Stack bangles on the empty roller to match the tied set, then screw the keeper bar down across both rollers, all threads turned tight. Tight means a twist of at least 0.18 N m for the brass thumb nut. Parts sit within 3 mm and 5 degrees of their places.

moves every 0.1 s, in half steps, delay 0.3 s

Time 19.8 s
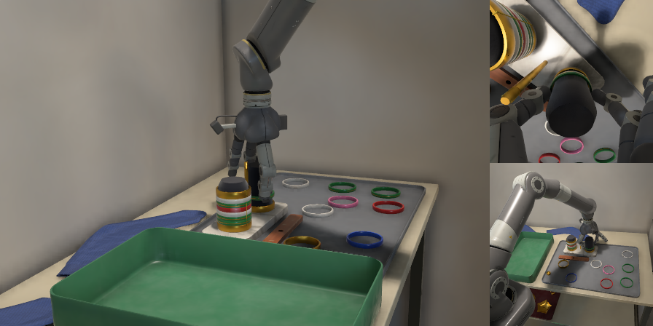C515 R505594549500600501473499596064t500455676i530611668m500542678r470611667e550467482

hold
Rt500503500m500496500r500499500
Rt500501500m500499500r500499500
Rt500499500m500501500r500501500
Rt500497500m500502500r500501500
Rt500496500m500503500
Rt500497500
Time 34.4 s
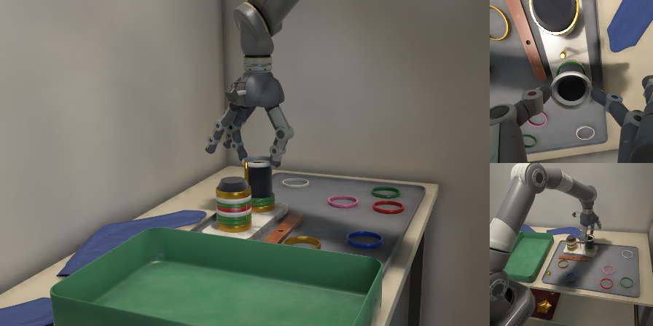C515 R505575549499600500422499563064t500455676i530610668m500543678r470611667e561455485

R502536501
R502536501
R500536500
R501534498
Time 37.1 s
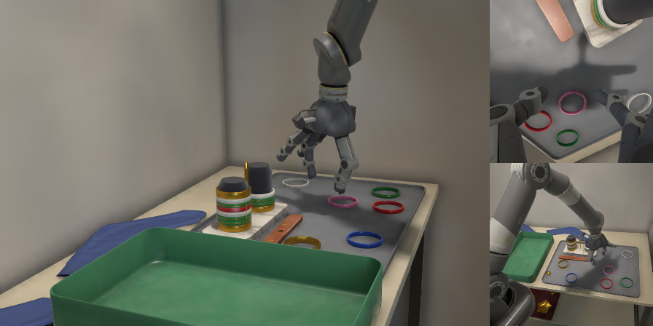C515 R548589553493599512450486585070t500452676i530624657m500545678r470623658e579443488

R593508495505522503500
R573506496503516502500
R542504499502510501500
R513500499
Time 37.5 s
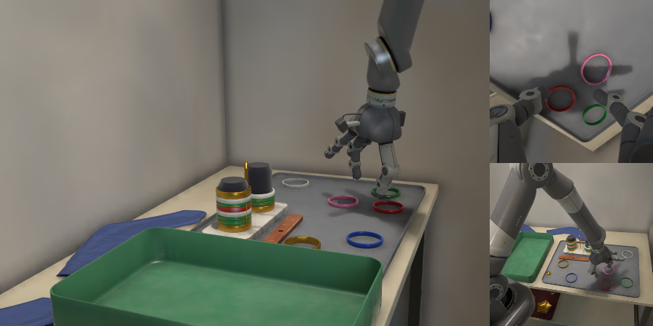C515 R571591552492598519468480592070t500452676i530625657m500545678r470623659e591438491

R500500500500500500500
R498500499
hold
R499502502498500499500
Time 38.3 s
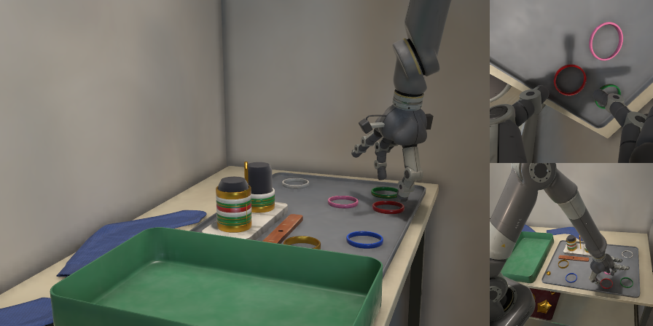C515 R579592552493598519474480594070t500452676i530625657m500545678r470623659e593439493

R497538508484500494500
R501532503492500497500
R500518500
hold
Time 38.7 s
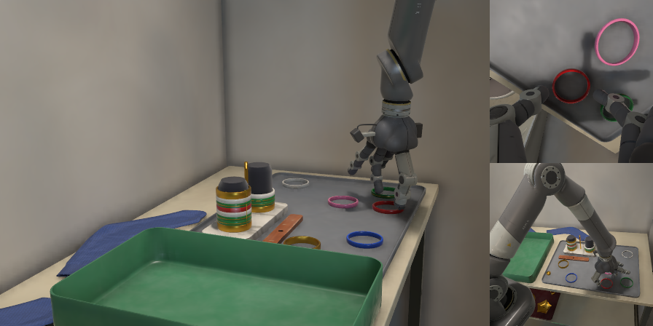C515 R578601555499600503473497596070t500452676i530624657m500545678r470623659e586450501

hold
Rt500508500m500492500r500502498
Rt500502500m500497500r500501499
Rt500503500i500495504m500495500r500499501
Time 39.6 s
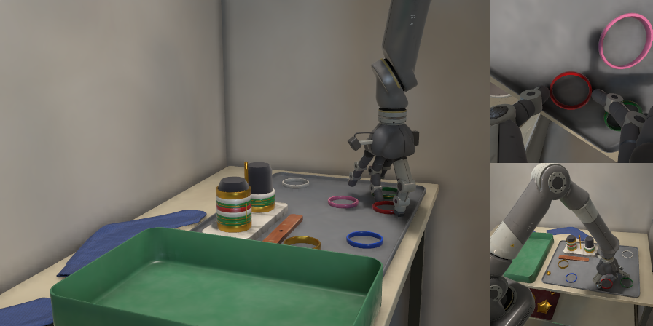C515 R578604555500600501473499596066t500453676i530620661m500543678r470620661e586451502

R496474499i500496502r500495504
R487446498502496501500m500495500r500498501
R457436495500488500500i500499501r500498501
R427444494500484500500m500495499r500499500e467480456
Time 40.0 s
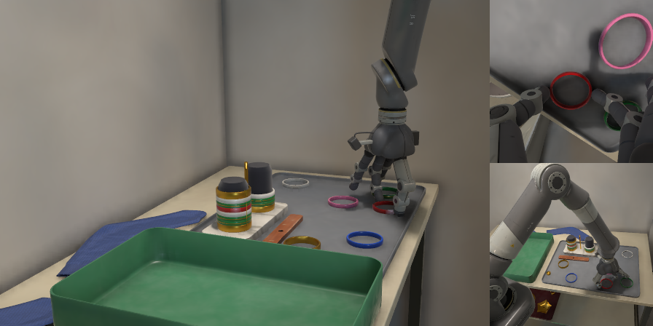C515 R578603555500600500473499596065t500454676i530612666m500543678r470613666e586450500

R408452494501484498500t500504500r500498501e460488459
R405456491500484500500e466492465
R408456494500484500500e470496470
R408456494500484500500
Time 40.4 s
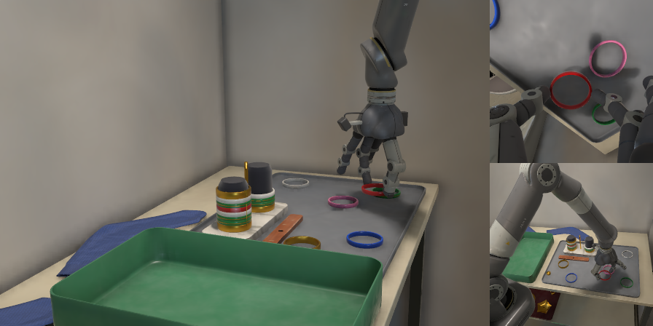C515 R566590554499600501464499593065t500454676i530611667m500542678r470611667e581444491

R403456493500486500500
R405458491500486500500
R406462493500484500500
R405466494500484500500
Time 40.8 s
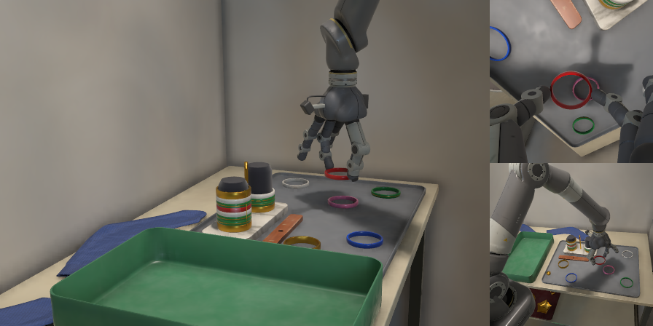C515 R545580552499600501453498588064t500455676i530611667m500543678r470611668e575443485

R408478494500486500500
R413490493499486502500
R425500493499488502500
R440506496500490500500
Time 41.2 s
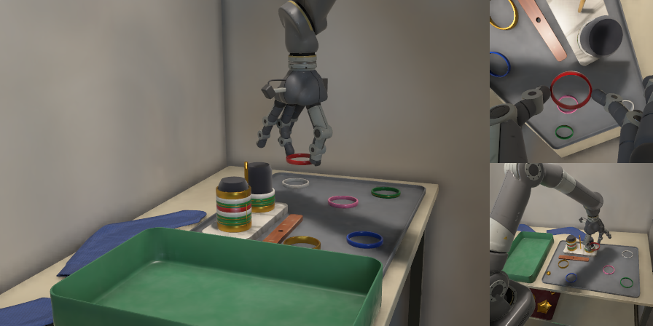C515 R523572551500600501443499582064t500455676i530611667m500543678r470611668e568447482

R456508497500492500500
R471506497502494501500
R487502498
R496500499
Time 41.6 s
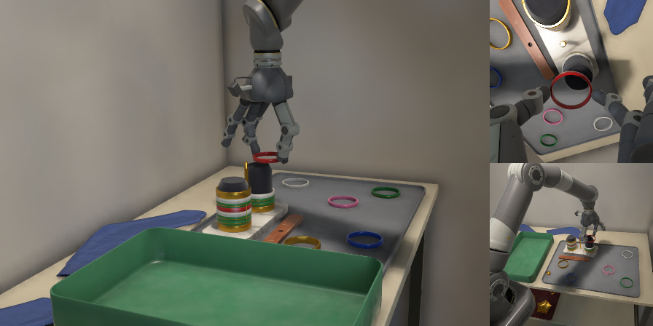C515 R508572549500600501436500577064t500455676i530611667m500543678r470611668e562453483

R500500500499500502500
hold
hold
hold
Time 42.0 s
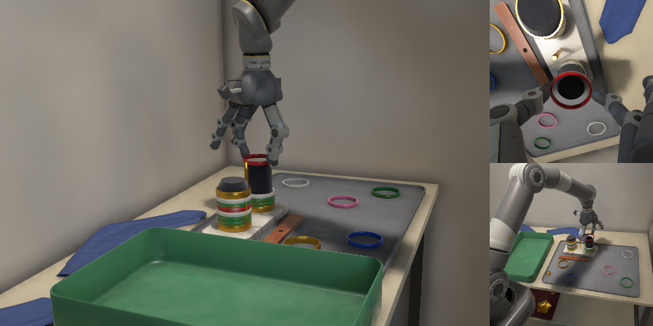C515 R505573549500600501435499576064t500455676i530611667m500543678r470611668e561454483

R500508500
R500518500
R500530500
R500538500
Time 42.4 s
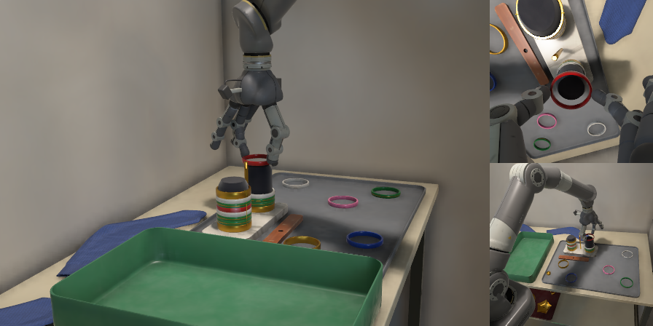C515 R505573549499600501435499576064t500455676i530611667m500543678r470611668e561454483

R500540500
R500540500
R502542501
R502538501
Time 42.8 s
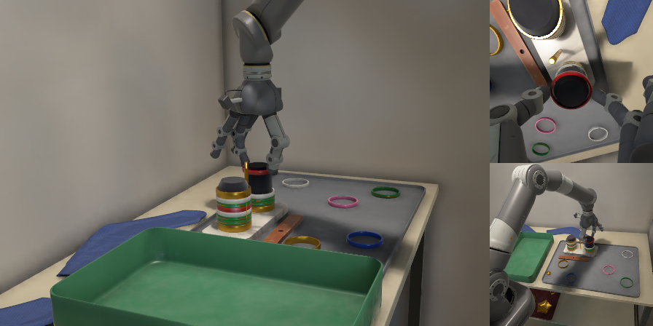C515 R505580549499600501435499576064t500455676i530611667m500543678r470611668e559458485

R500522500
hold
hold
hold
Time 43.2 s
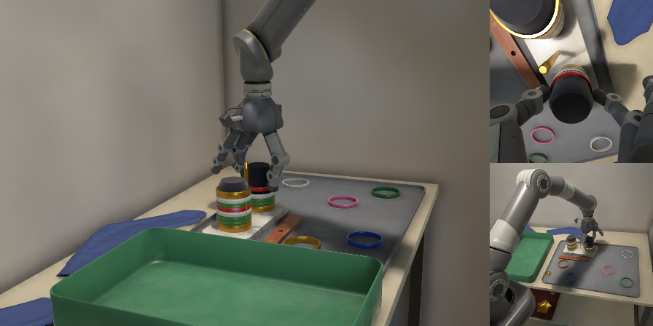C515 R505589549499600501435499576064t500455676i530611668m500543678r470611668e558462487

R500500500t500502500m500496500
Rt500501500m500499500
Rt500499500m500501500
Rt500498500m500502500
Rt500497500m500502500
Rm500502500
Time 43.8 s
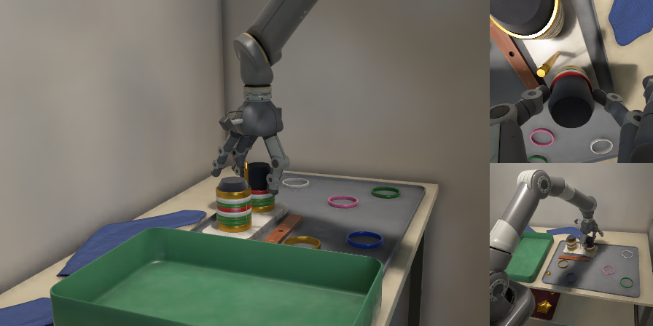C515 R505589549499600501435499576068t500453676i530611668m500544678r470611668e558462487

R503498502
R523488516502502501500i500507495r500507495
R548476529504504501500i500510493r500510493
R574480537508508503500i500511492r500511492
R588492537511510505500i500507494r500508494
R596502533511510505500i500504496r500505496
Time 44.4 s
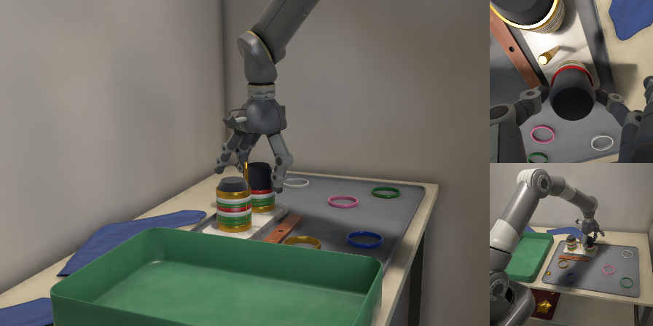C515 R510586552499600503436497577070t500452676i530616664m500546678r470616664e560459487

R597508531511508505500
R597512531511508505500i500503497r500501499
R598510530512510503500i500503497
R598510530512510503500i500503497
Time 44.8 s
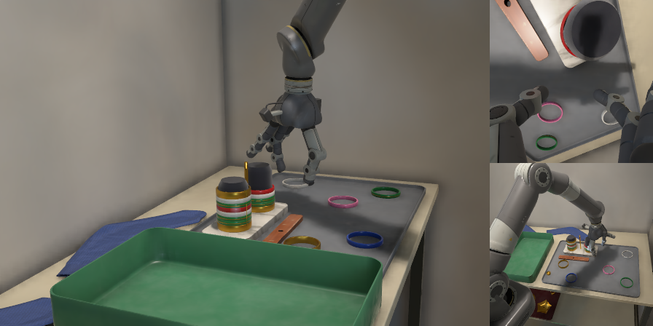C515 R531586560495599511442488580071t500452676i530620661m500546678r470624658e570451489

R598510530511510505500i500503497r500502498
R599512532511510505500i500503497
R599512532512510503500i500507494
R596510528512510503500i500507494
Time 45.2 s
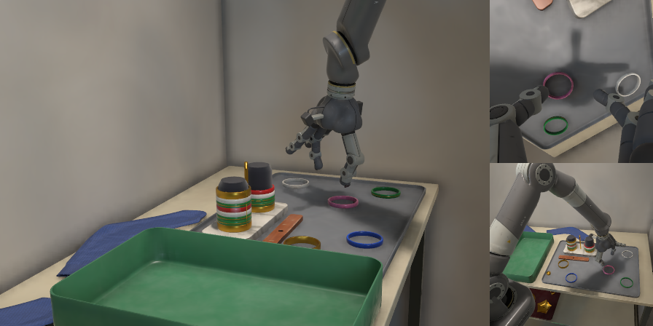C515 R553588568492598521449478583071t500452676i530618663m500546678r470623659e581446493

R596510528511508505500
R584510525509508504500
R568508521508508503500
R535504512
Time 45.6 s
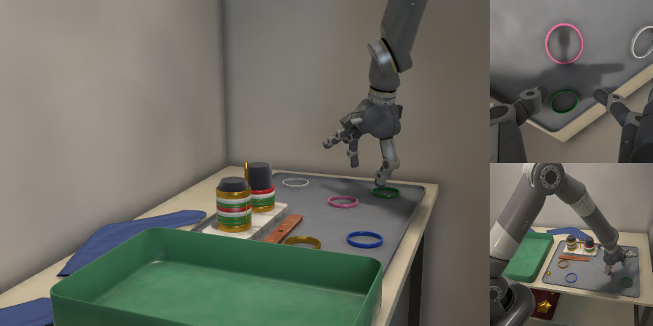C515 R575591575491595530455469584071t500452676i530624658m500546678r470623659e595444499

R512500503502500501500
hold
hold
R498510506491500496500
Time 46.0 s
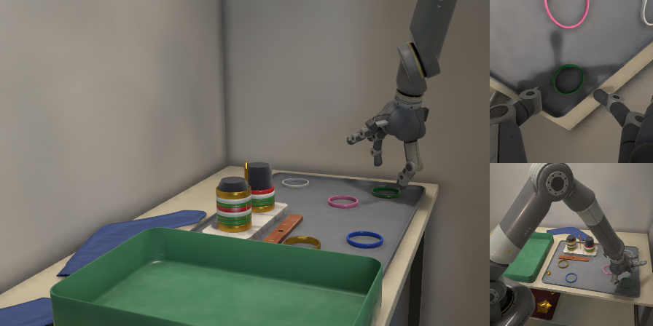C515 R584592578490594534459465584071t500452676i530625657m500546678r470623659e603444502

R496520514480500494500
R492526519473500494500
R495528518470500492500
R497528515470500492500
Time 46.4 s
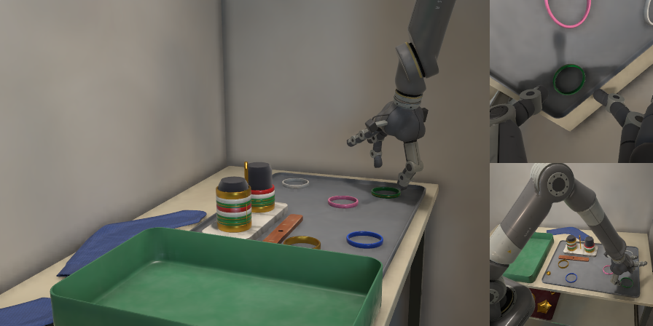C515 R584594579492596527458472586071t500452676i530625657m500546678r470623659e600447504

R495528511474500492500
R500528507484500494500
R501526503492500497500
R500516500
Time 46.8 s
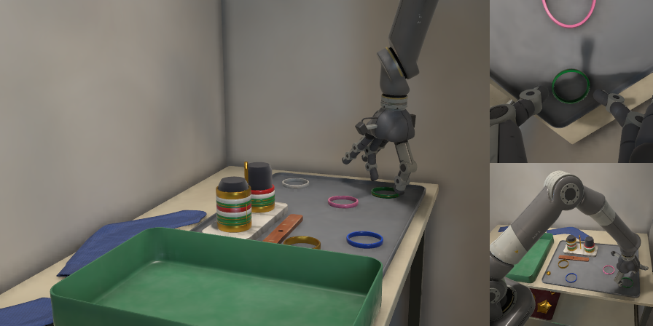C515 R583600582499600505457495590071t500452676i530625657m500546678r470623659e594459512

hold
hold
Rt500509500m500492500r500502498
R500506500502502501500t500502500m500497500
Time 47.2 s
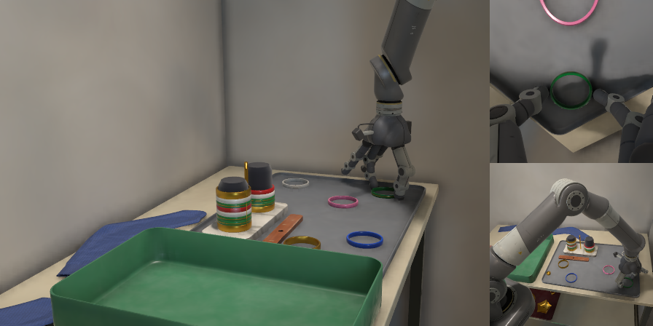C515 R583603582500600501457499590071t500452676i530625657m500546678r470623659e593463514

Rt500504500i500497503m500495500r500499501
Rt500504499i500495504m500496499r500497502
Ri500494505r500496503
Ri500495504r500496503
Ri500494505m500497500r500494505
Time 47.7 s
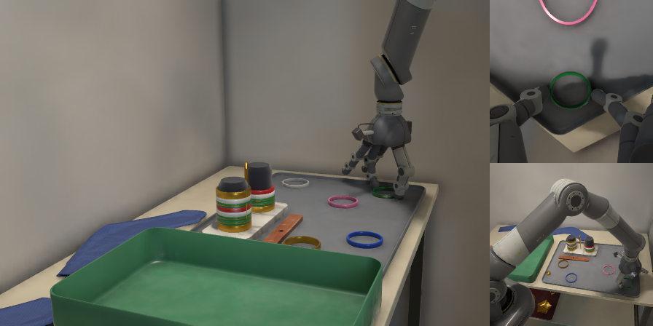C515 R583603582500600501458499591066t500453676i530622659m500542678r470621660e593464514

R498500499i500494504r500493505
R493476496502496501500
R481450492502492501500t500504500i500498501r500499501
R456438480500488500500i500498502m500496500r500498501
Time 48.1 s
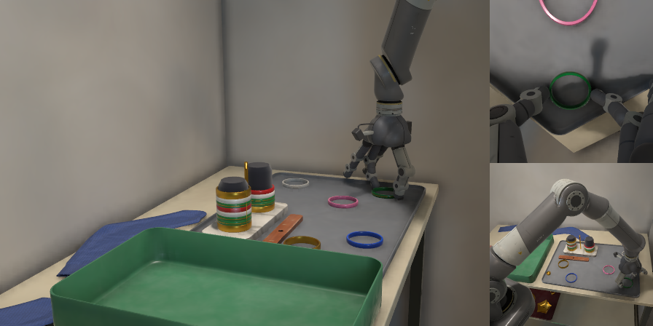C515 R583603582500600501458499591064t500454675i530615665m500541678r470615665e593463514

R430444468500484500500
R417454466500482500500i500497502m500495499r500501499
R414460464498484499500i500501499r500499500
R414464464498484499500
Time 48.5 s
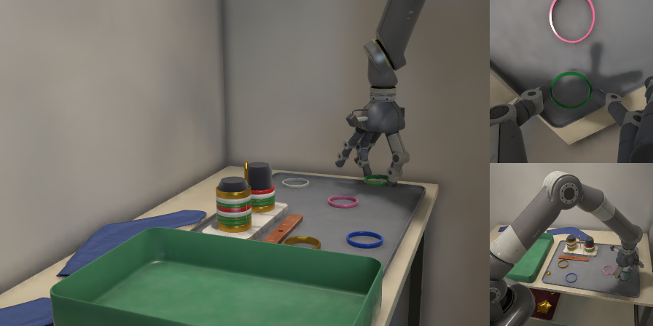C515 R573592578499600501449498586064t500455676i530613667m500542678r470611668e591455507

R412464463500484500500i500500499r500498501
R412464463500484500500
R412464463500484500500
R412464463500484500500
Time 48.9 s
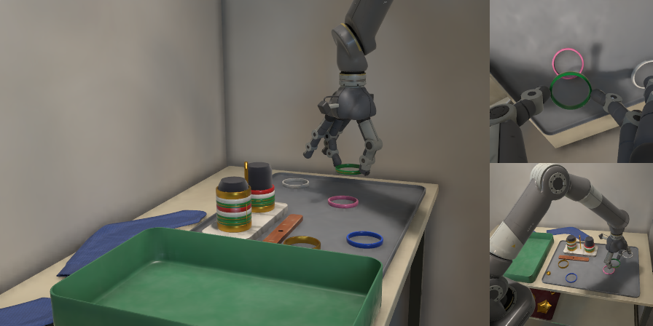C515 R554583570499600501439499579063t500455676i530612667m500541678r470610668e583450499

R412464463499486502500
R412470463499486502500
R412476463500486500500
R414484464498486499500
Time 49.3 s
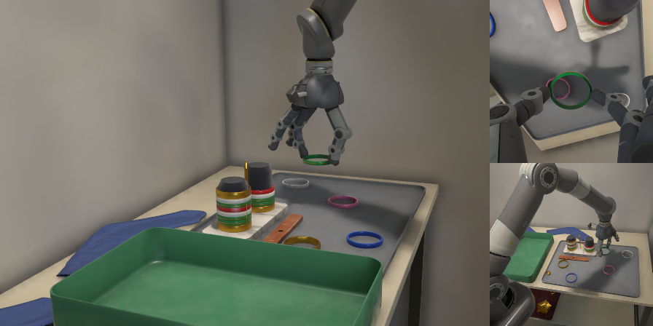C515 R534575561499600501430498571063t500455676i530610667m500541678r470610668e577448493

R420492465500484500500
R432500472500484500500
R445504478500488500500
R461508483499492502500
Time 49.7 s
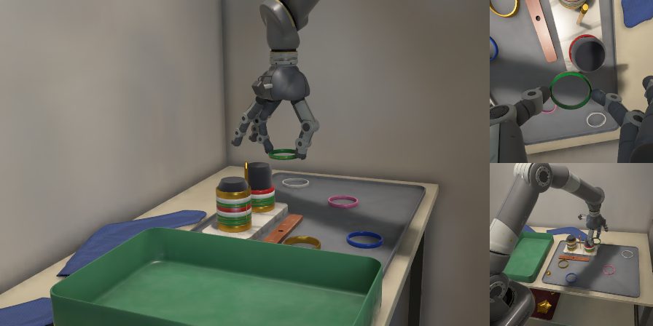C515 R515571553499600501422499563063t500455676i530611667m500541678r470610668e570450488

R475506488499494502500
R489502495
R496500499502498501500
hold
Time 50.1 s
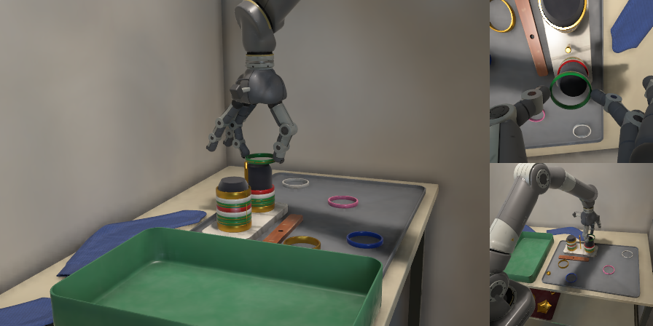C515 R506573549499600500418499557063t500455676i530611667m500541678r470610668e565454488

hold
hold
R502508501
R502518501
R500526500
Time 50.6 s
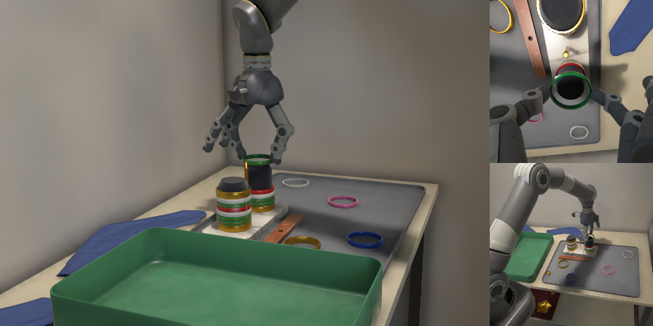C515 R505573549499600501417499556063t500455676i530611667m500541678r470610668e565453487

R500530500
R501534498
R500536500
R500534500
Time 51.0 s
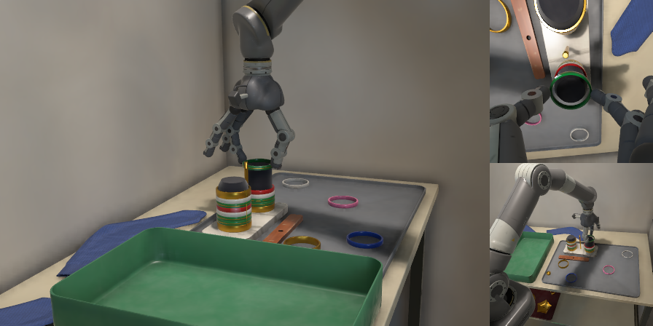C515 R505577549499600501417499556063t500455676i530611667m500541678r470610668e564456489

R500532500
R500518500
R500504500
hold
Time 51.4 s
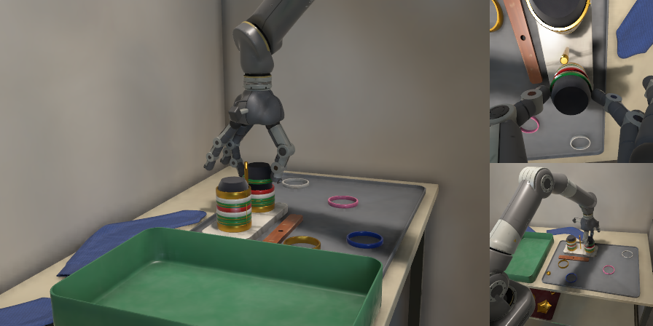C515 R505585549499600501417499556063t500455676i530611667m500541678r470610668e562460491

hold
Rm500496500
R500500500500502500500t500501500m500499500
Rt500499500m500501500
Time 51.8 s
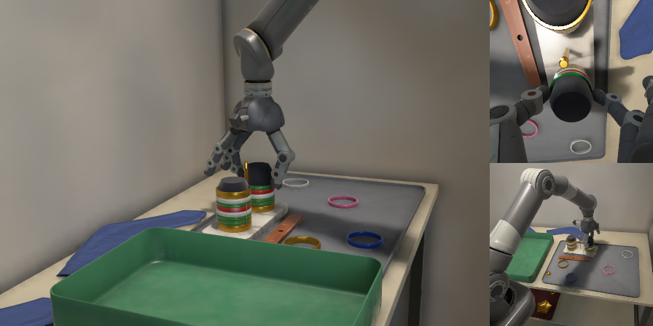C515 R505586549499600501417499556063t500455676i530611667m500541678r470610668e562460491

Rt500497500m500502500
Rt500497500m500503500
hold
R501498503t500505500i500514490m500496500r500515489
R510492514500506500500t500512500m500488500
R519484525501514503500t500512500
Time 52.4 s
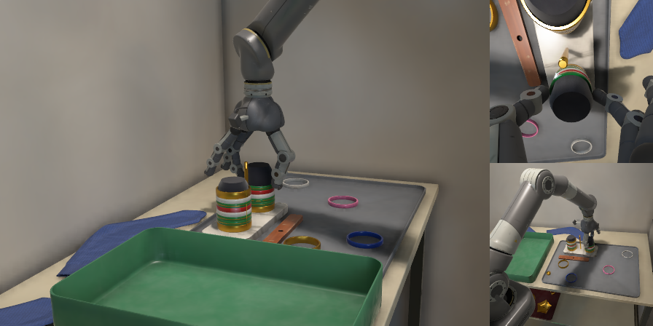C515 R505586549499600501418499557068t500453676i530611667m500544678r470610668e562460491

R520484528500522507500t500508500m500498500e512488501
R515490524502530508500t500502499i500499501m500497499r500499500e508488498
R512494522503534509500t500503499i500496503m500495499r500496503
R514496522503536509500i500495504r500495504
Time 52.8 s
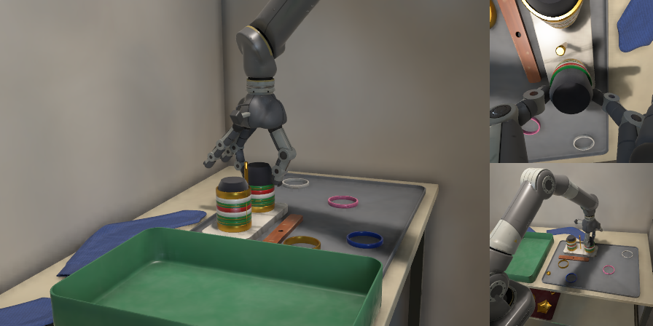C515 R508584553497600501422497563050t500461676i530624658m500535678r470624657e564459491

R516496523502536508500i500495504r500493506
R514498522502534508500t500503500i500493506m500497500r500493505
R513502523503534509500t500502501i500505496m500499501r500505496
R515504524503534509500t500510501m500491501
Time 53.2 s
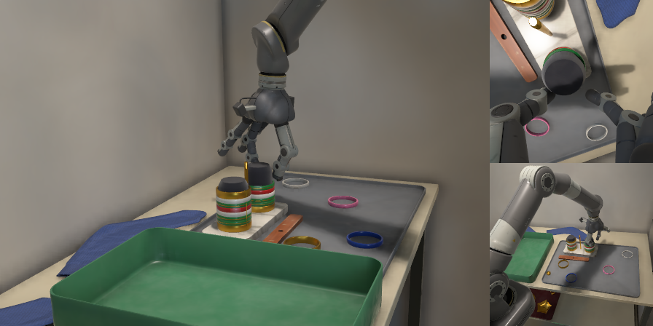C515 R511583558491599505442491581044t500464675i530620661m500531677r470620660e566456491

R515504524502534511500t500511501m500489501
R513506523502536511500t500512500m500490500
R513506523502534508500t500506500r500501499
R513506523502534508500i500501499m500499500
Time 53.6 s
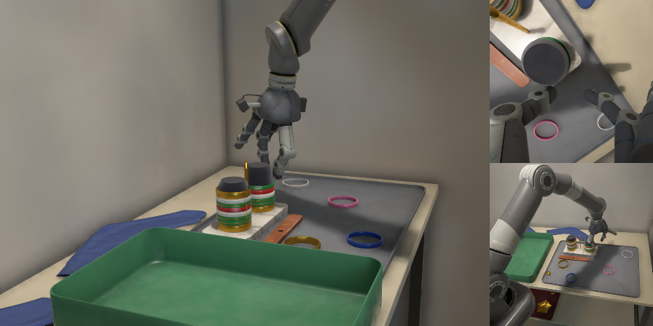C515 R514583563486599509466486593035t500469676i530623659m500526678r470623658e568455492

R513506523503534509500t500503499i500499501m500494498r500499501
R515506524503534509500t500503500i500500499m500499500r500500499
R513504523503534509500t500503499i500499500m500496499r500499501
R513506523502534508500t500501500i500502498m500502501r500500499
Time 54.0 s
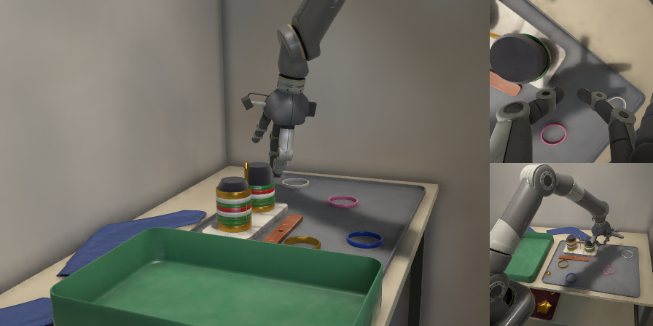C515 R517585569482597515494484598019t500477676i530624658m500519678r470624657e568455492

R512506525502534508500i500505496r500504497
R512506525503534509500i500505496r500503497
R513504523503536509500i500504496
R513504523503536509500i500501499
